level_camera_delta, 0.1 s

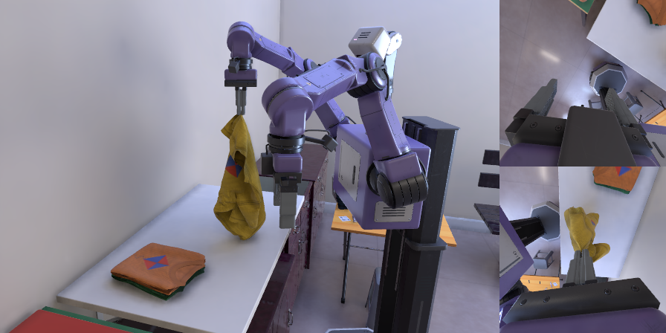R -26 179 1132, 0 100 0, -100 0 3, 2. L 68 303 670, 0 100 0, -4 0 100, 94. Base. Camera 610, 0 30 95, 100 0 0

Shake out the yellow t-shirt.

R516456506500514499498 L500500500 B500500500
